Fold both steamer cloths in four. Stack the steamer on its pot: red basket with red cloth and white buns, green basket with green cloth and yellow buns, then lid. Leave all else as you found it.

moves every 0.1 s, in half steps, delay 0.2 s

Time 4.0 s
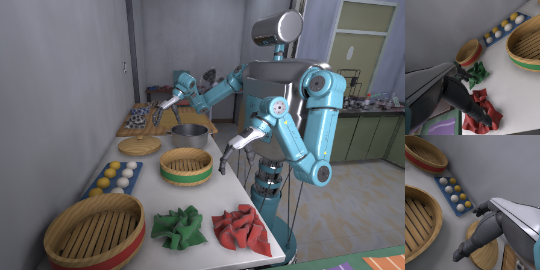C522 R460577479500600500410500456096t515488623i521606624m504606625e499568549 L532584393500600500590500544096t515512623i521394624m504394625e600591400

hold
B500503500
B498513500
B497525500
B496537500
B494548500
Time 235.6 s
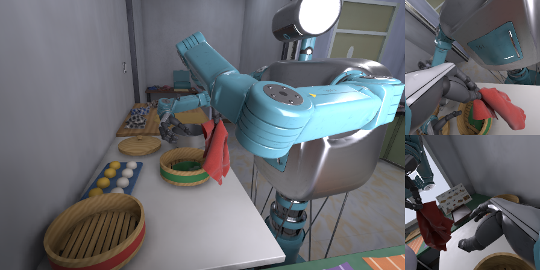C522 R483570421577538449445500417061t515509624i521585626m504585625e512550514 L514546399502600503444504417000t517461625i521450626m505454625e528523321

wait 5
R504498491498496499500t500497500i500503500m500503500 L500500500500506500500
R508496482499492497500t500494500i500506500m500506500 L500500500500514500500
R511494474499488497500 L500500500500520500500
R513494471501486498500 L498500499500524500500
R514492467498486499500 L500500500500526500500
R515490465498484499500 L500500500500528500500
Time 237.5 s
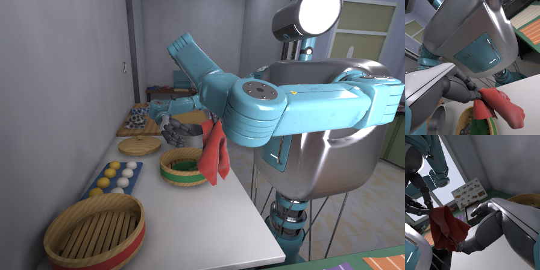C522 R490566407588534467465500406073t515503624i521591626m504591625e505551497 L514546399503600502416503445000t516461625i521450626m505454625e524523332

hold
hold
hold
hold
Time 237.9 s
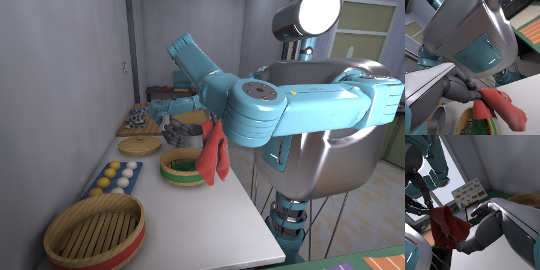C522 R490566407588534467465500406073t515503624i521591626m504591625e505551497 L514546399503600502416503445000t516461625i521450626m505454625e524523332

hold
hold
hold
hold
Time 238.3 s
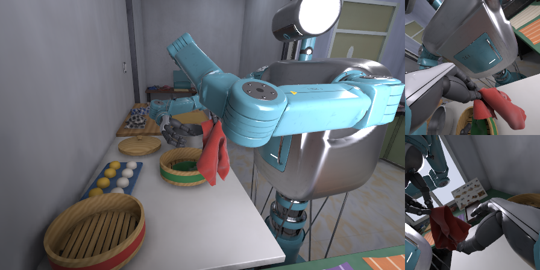C522 R490566407588534467465500406073t515503624i521591626m504591625e505551497 L514546399503600502416503445000t516461625i521450626m505454625e524523332

hold
hold
hold
hold
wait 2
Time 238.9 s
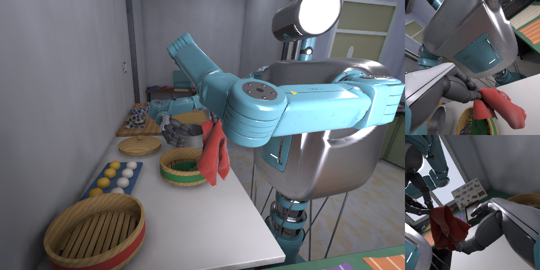C522 R490566407588534467465500406073t515503624i521591626m504591625e505551497 L514546399503600502416503445000t516461625i521450626m505454625e524523332

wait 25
R508502497500502500500t500505500i500496500m500495500
R516504494500504500500
R523506492500506500500t500505500i500496500m500495500e507502518
R526506491500506500500t500504500i500496500m500496500e508502521
R531508489500506500500t500501500i500501500m500499500e510506522
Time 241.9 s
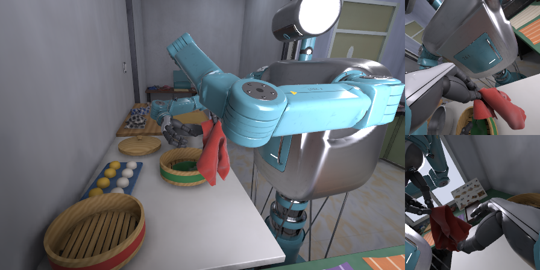C522 R492567407587535466464500407066t515506624i521588626m504588625e506551499 L514546399503600502416503445000t516461625i521450626m505454625e524523332

R533510488500508500500t500507500i500497500m500498500e512510523
R535508489498508499500t500501500i500499500e515510522
R535508489498508499500t500504500i500497500m500498500 L502498501
R533508490500508500500t500498500m500499500
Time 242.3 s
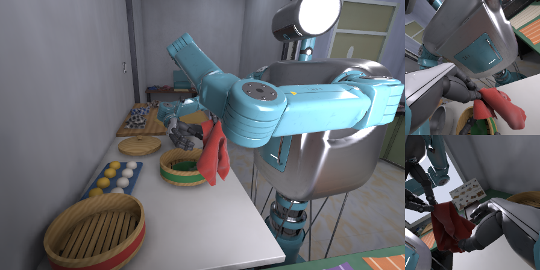C522 R498568404586535462459500409060t515510624i521586626m504585625e508552503 L514546399503600502416503445000t516461625i521450626m505454625e523524332

R528508490500508500500
R524506491500506500500
R520504494500504500500
R512502497
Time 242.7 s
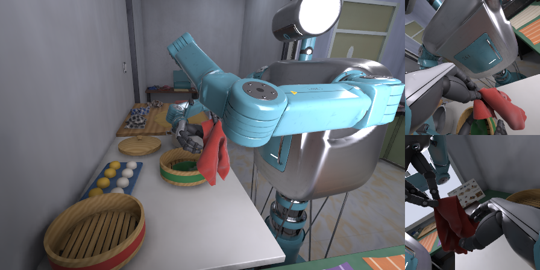C522 R504570402583534457454500411057t515511624i521583626m504583625e510554507 L514546399503600502416503445000t516461625i521450626m505454625e524523332

hold
hold
hold
hold
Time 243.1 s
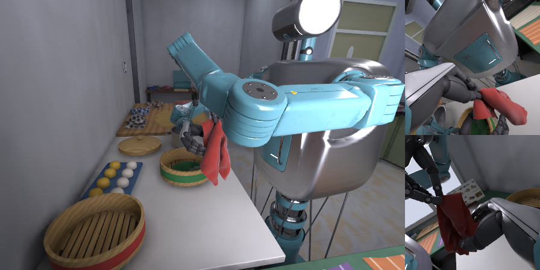C522 R507570401583534455452500412058t515510624i521583626m504583625e511555508 L514546399503600502416503445000t516461625i521450626m505454625e524523332

hold
hold
hold
hold
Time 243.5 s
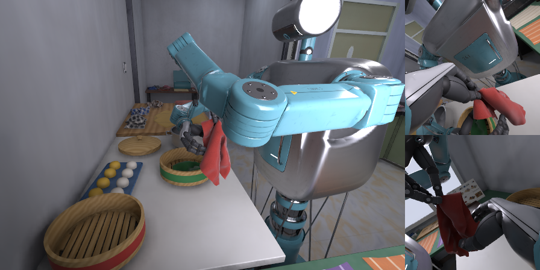C522 R507570401583534455453500412058t515510624i521583626m504583625e511555508 L514546399503600502416503445000t516461625i521450626m505454625e524523332

hold
hold
hold
hold
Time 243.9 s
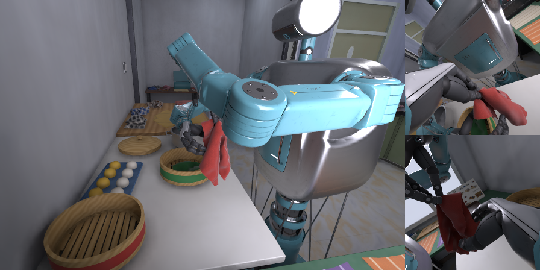C522 R507570401583534455453500412058t515510624i521583626m504583625e511555508 L514546399503600502416503445000t516461625i521450626m505454625e524523332

hold
hold
hold
hold
hold
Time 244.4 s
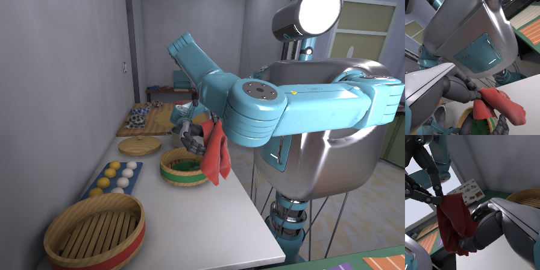C522 R507570401583534455453500412058t515510624i521583626m504583625e511555508 L514546399503600502416503445000t516461625i521450626m505454625e524523332

hold
hold
hold
hold
